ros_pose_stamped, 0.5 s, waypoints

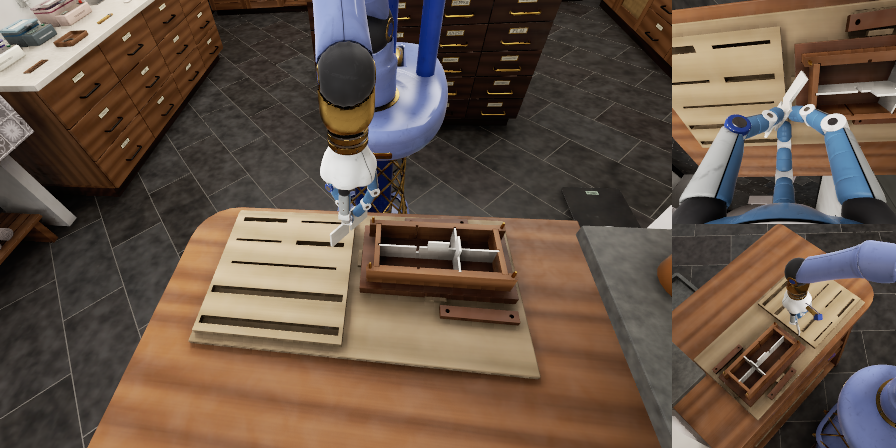R 492 -7 155, 3 -3 -100, 57 82 -1, 7, tips 0 -8 147, 11 7 147, -11 7 146. Base. Camera 884 56 610, -62 -14 -77, -13 99 -8
pose: {position: {x: 0.4918, y: -0.0070, z: 0.1551}, orientation: {x: 0.298, y: 0.954, z: -0.010, w: 0.018}}
gripper: {position: 0.0072}
thumb: {thumb_x: 0.0000, thumb_y: -0.0084, thumb_z: 0.1466}
index: {index_x: 0.0111, index_y: 0.0074, index_z: 0.1466}
middle: {middle_x: -0.0111, middle_y: 0.0069, middle_z: 0.1463}
base: {forward: 0.0000, left: 0.0000, turn_left: 0.000}

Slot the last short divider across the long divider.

pose: {position: {x: 0.4995, y: 0.1233, z: 0.1408}, orientation: {x: 0.005, y: 1.000, z: -0.001, w: 0.030}}
gripper: {position: 0.0000}
thumb: {thumb_x: 0.0000, thumb_y: -0.0013, thumb_z: 0.1429}
index: {index_x: 0.0071, index_y: 0.0025, index_z: 0.1440}
middle: {middle_x: -0.0070, middle_y: 0.0014, middle_z: 0.1436}
base: {forward: 0.0001, left: 0.0000, turn_left: 0.000}
